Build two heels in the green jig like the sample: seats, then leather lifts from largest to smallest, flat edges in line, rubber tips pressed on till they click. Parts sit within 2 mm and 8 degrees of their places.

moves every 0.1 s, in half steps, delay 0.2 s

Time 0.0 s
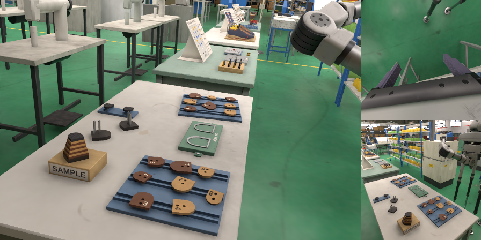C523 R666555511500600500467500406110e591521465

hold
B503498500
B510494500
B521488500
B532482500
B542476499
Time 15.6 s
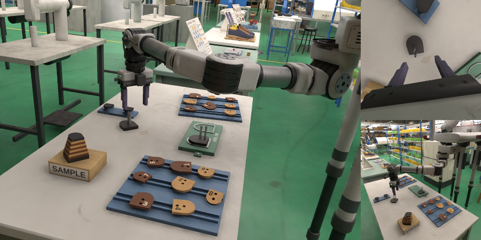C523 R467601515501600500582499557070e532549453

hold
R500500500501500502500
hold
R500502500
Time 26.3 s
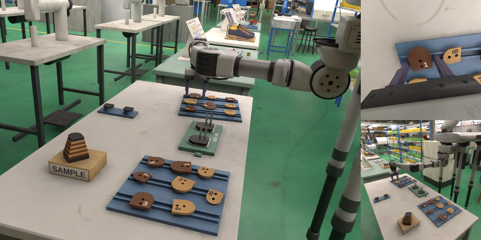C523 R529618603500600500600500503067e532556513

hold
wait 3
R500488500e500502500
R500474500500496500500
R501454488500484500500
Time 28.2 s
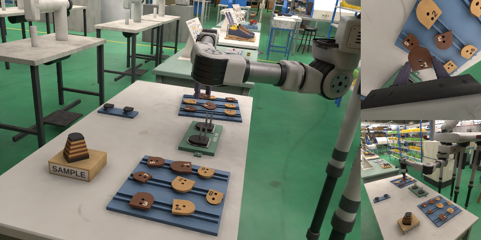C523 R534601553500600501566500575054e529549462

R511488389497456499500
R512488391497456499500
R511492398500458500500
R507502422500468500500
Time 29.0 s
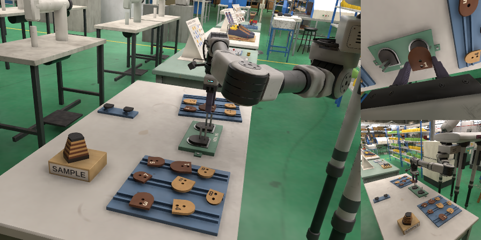C523 R537600518500600500524500597054e544548429

R500508500
hold
hold
hold
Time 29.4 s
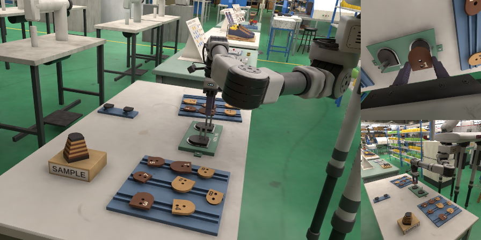C523 R537603518500600500524500597054e545550428

hold
R500502500
R500506500
R500510500
R500512500
R500508500
R500504500
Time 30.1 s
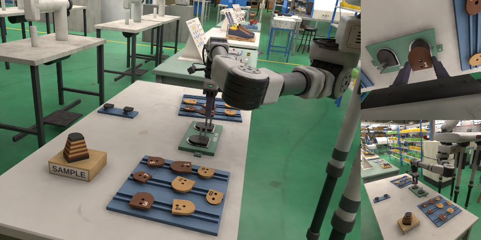C523 R537604518500600500524500597054e545551428

hold
hold
hold
R500508500
R500516500
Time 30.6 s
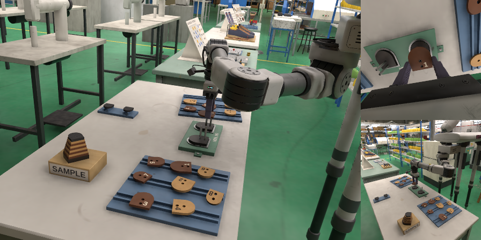C523 R537605518500600500524500597054e545551428

R500528500
R498534501
R500536500
R500532500
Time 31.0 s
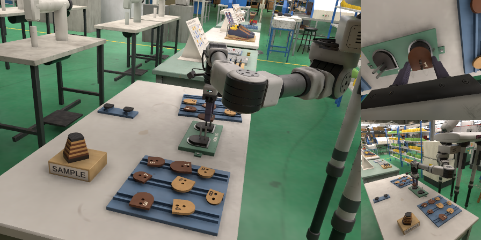C523 R537609518500600500524500597054e545553428

R500524500
R500516500502500499510
R501508502
R500504500
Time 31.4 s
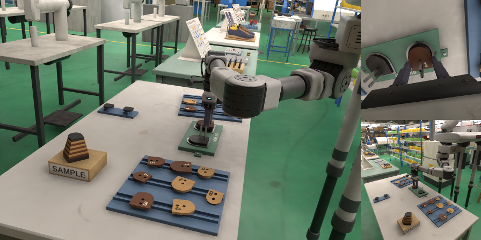C523 R537615518500600500524500597054e545556427

hold
hold
hold
hold
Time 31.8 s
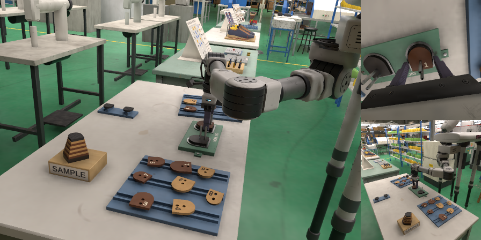C523 R537616518500600500524500597064e545557427

hold
R500488500
R500472500
R499446503500498500500
R497428513
R491438545498496501500
R485460580498496501500e449482580
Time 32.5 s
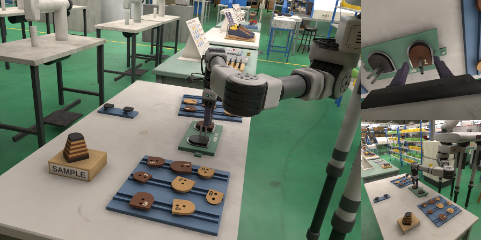C523 R537610518500600500523500597064e545554427

R481484604500496500500e443492603
R480498609500496500500
R480506609500496500500
R480510609500496500500
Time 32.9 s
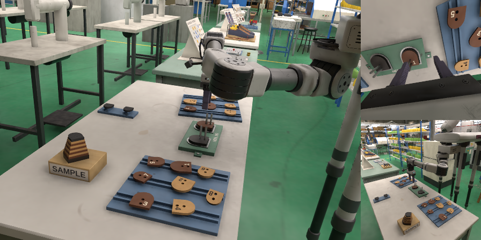C523 R534601532500600500521500598064e536549441

R478514610502496499500
R478516610503496501500
R480516609501494502500
R479516608
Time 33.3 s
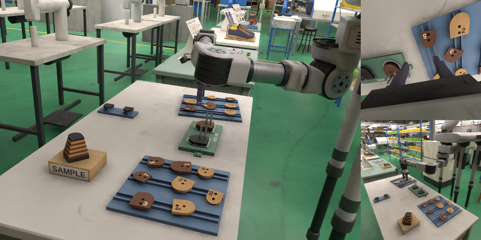C523 R530602554501600499518501598064e529548464

R481520599500496500500
R483526585
R488528556503498501500
R493526526
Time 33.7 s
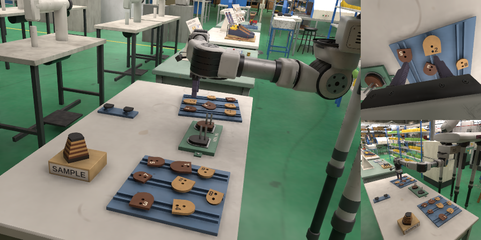C523 R526606576501600499515501599064e527549486

R496516509
R499508503
hold
hold
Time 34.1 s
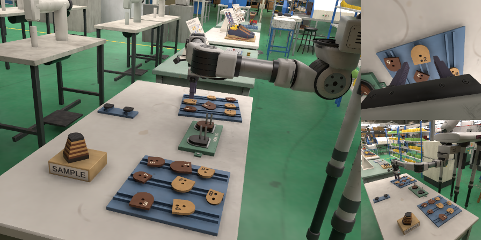C523 R524610584500600500514500599064e527551493

R499506498
R500514500e499516503
R500524500
R500530500
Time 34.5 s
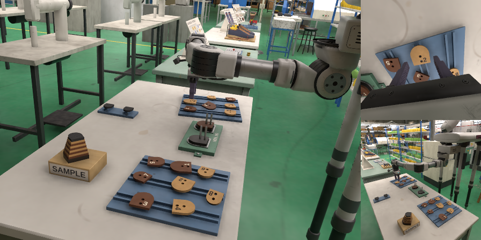C523 R524611584500600500514500599064e527552493

R499528498
R498520501
hold
hold
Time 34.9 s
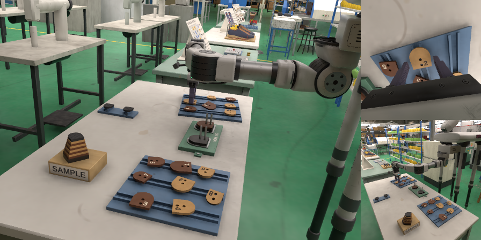C523 R524616584500600500514500599064e527555493

hold
R502500499500500500479
hold
R500500500
hold
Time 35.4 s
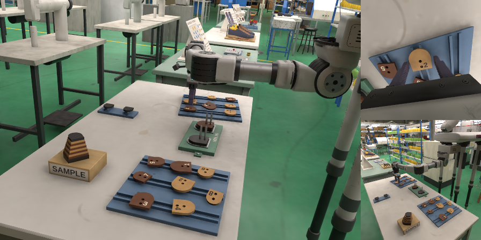C523 R524618584500600500514500599064e527556493

hold
hold
hold
hold
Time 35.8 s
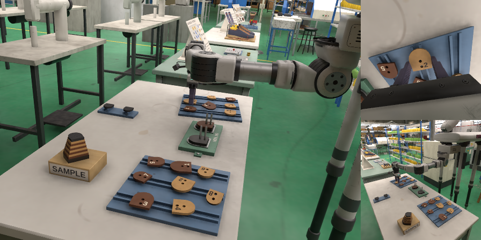C523 R524618584500600500514500599051e527556493

R500488500
R501472497
R503450483
R506438463500502500500
R512448431500504500500
R519466405500504500500
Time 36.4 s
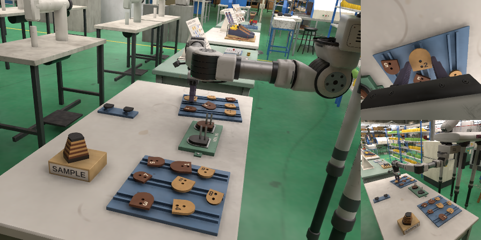C523 R525611582500600500514500599051e527551489

R521480388499504498500
R520482386497504499500
R520484386497504499500
R522484385499504498500
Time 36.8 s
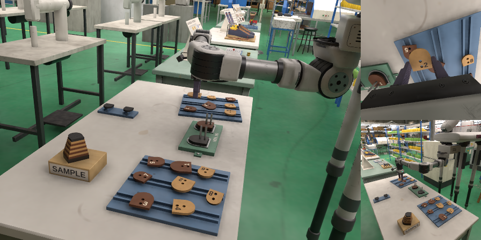C523 R528603563500600501517499599051e528548469

R522484385499506498500e534502386
R522484385e541506391
R522486390499504498500
R521490395500504500500
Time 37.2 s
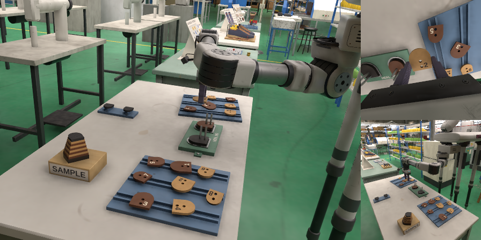C523 R533600539500600501520500598051e534548446

R516502418500504500500
R509514444
R504520473
R502520490
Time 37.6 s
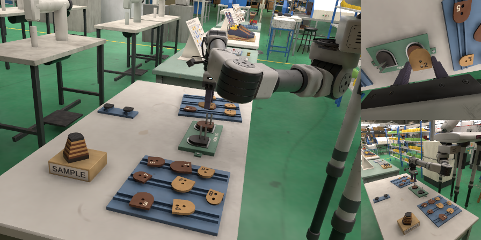C523 R536599522499600501523499597051e543549431

R500514500
hold
R500502500
hold
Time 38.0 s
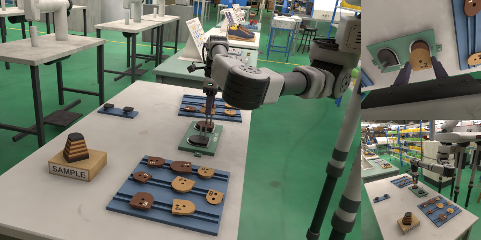C523 R537602518500600500523500597051e545550428

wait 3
R500502500
R500506500
R500510500
R500510500
R500510500
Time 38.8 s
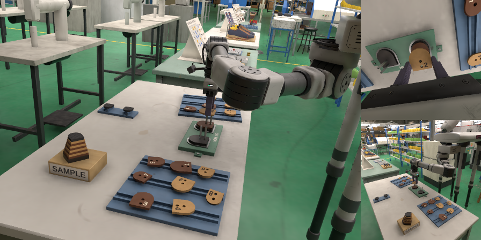C523 R537603518500600500523500597051e545551427

hold
hold
hold
R500510500
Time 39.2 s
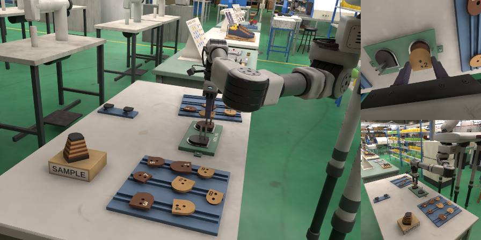C523 R537605518500600500523500597051e545552427

R500522500
R500534500
R498538501
R500534500
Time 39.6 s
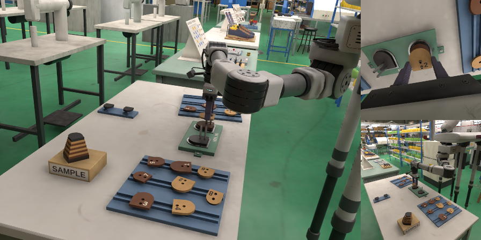C523 R537608518500600500523500597051e545553427

R500524500500500500510
hold
hold
hold
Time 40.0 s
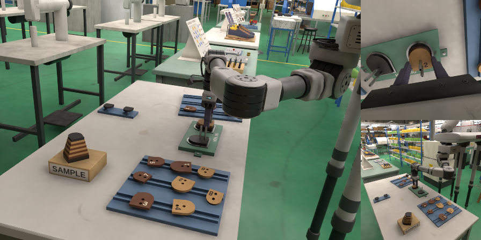C523 R537614518500600500523500597051e545556427

hold
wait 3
R500488500
R501472502500502500500
R500446509500508500500
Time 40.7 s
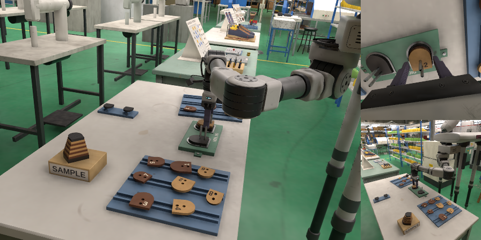C523 R537614518500600500523500597061e545556427

R502430521500516500500
R504444556500522500500e463472559
R507472593500524500500e444488594
R509496614500524500500e440494616
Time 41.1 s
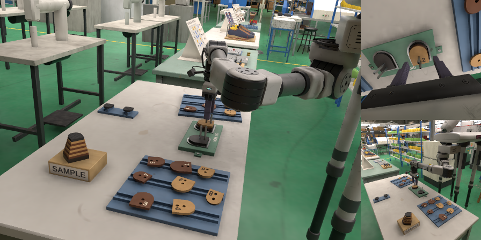C523 R537604520500600500528500596061e543551429

R508506617500524500500e448498619
R509510614500522500500e458500620
R509514614500522500500e467504620
R509518614500522500500e476506616
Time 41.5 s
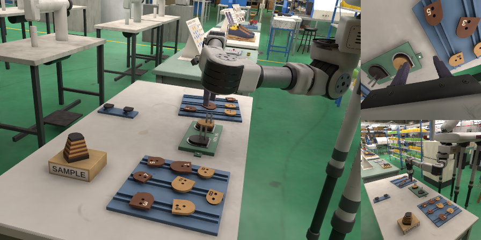C523 R538601541500600500544500590061e532549450

R508520613503522501500e485512616
R507524606503522501500
R507526593503518501500
R504530561500512500500
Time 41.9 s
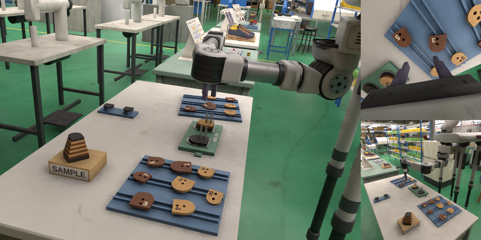C523 R541605567500600500559500581061e527551480

R501528529
R500518509
R499506503503500501500
R500500500
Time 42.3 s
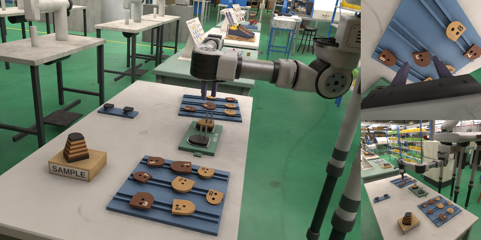C523 R542611578500600499565500576061e527553489

hold
R499500498500500500495
R500502500504500500500
R500504500509500500500
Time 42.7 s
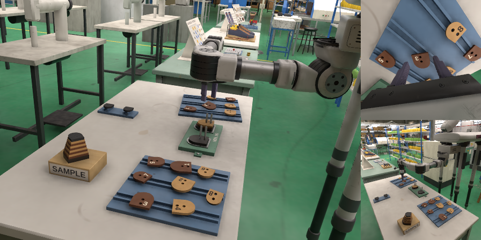C523 R542611578500600500565500576061e527553488

R499510498515498499500
R499514498522498500500
R499518498524498499500
R500520500522500500500
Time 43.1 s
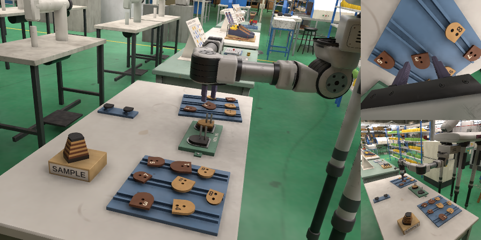C523 R541612578500600506565495576056e527555485

R499524503515500499500
R499522503
R499514503
hold
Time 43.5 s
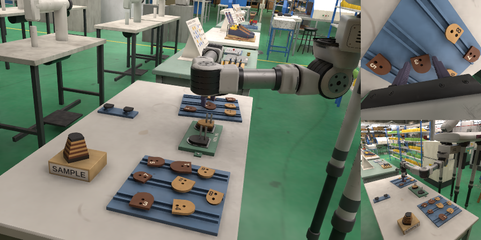C523 R541617578501598521564483575056e527562476

hold
R500500500500500500484
hold
hold
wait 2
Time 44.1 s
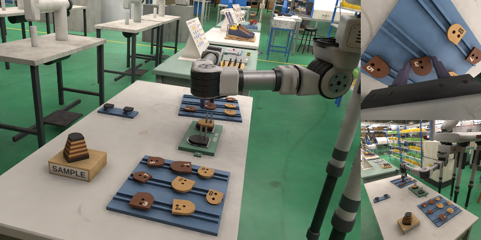C523 R541618578501598521564483575056e527562476

hold
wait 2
R500488500
R502474499500504500500
R503458496498526501500
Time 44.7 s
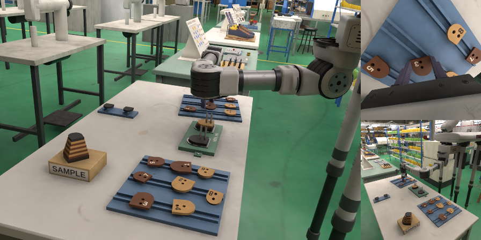C523 R541617578501598521564483575048e527562476

R502450490496550500500
R502456472494568501500
R500468453495576503500
R499478437496582505500e503494462
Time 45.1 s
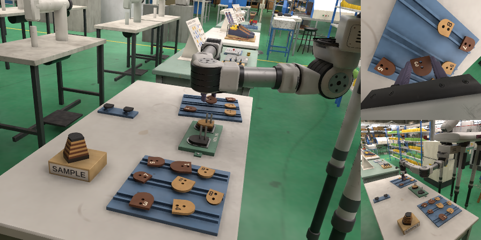C523 R542608576506598518584485553048e527557475

R498482429496582505500e507500456
R498486427496582505500e507498456
R497484428496582505500e508492453
R498490427494582505500e508496458
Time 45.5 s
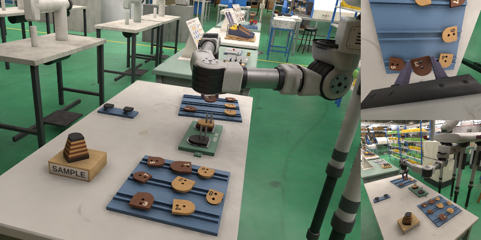C523 R541604562511599510599489499048e528555466

R495486428496582506500
R497488428499584507500
R495486428499582507500
R495488428499582507500e519484441
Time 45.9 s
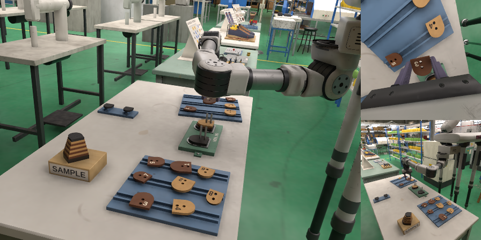C523 R541602547510600501582493444048e530555456

R493490429501582506500e525464435
R493492429503582505500
R496492430503582505500
R495492433505582504500
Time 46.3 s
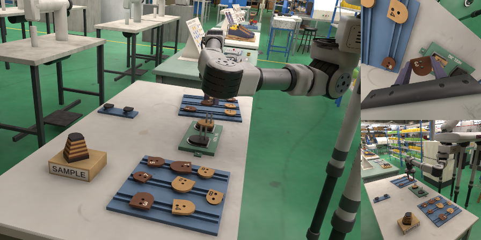C523 R539599534505600498545496411048e534551447

R495494437505576504500
R497506450504560503500
R498516465501542502500
R500520482501522502500
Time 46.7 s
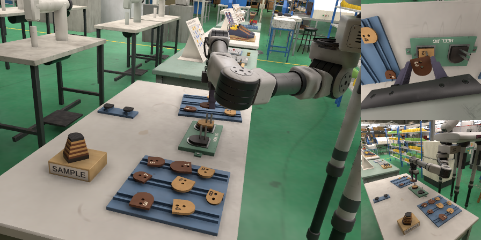C523 R539599520501600500487500401048e543554430

R502518495
R500512500500502500500
R498506501
hold
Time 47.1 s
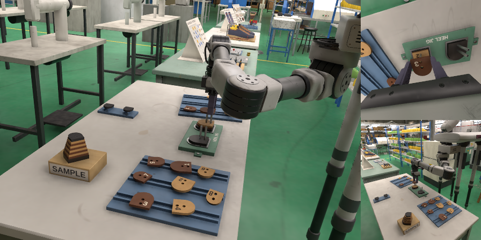C523 R538602518500600500477500403048e545556428

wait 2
R500502500
R502502499
R502504499
R500508500
